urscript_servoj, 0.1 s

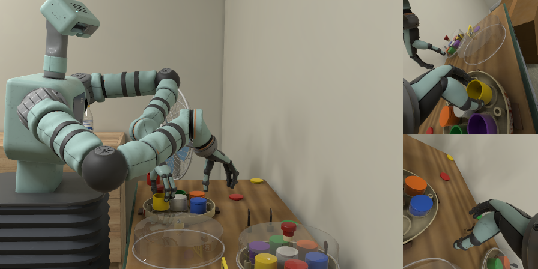R joints 49 63 -35 116 85 -82 51, 501 -207 977, 0 0 -100, 88 47 0, 66, tips 13 0 105, 18 79 106, 3 79 105. L joints 104 24 -100 117 60 -61 102, 348 -107 918, 0 0 -100, -63 78 0, 41, tips 12 -12 104, 18 -66 105, 3 -65 105. Torso joints 257. Base. Camera 348 -1365 1330, 9 98 -18, 100 -9 2
servoj([0.8504, 1.1063, -0.6122, 2.0161, 1.4904, -1.4364, 0.8844]) # right
rq_move(45) # right
set_thumb([0.013, 0.000, 0.105]) # right
set_index([0.018, 0.079, 0.106]) # right
set_middle([0.003, 0.079, 0.105]) # right
servoj([1.8086, 0.4221, -1.7412, 2.0352, 1.0503, -1.0618, 1.7759]) # left
rq_move(126) # left
set_thumb([0.012, -0.012, 0.104]) # left
set_index([0.018, -0.066, 0.105]) # left
set_middle([0.003, -0.065, 0.105]) # left
set_torso([0.257])
set_base([0.000, 0.000, 0.0000])

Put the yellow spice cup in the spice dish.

servoj([1.7837, 0.4112, -1.7496, 2.0235, 1.0242, -1.0648, 1.7799]) # left
rq_move(173) # left
set_thumb([0.014, -0.029, 0.101]) # left
set_index([0.018, -0.054, 0.103]) # left
set_middle([0.003, -0.059, 0.104]) # left
set_base([0.000, 0.000, 0.0001])
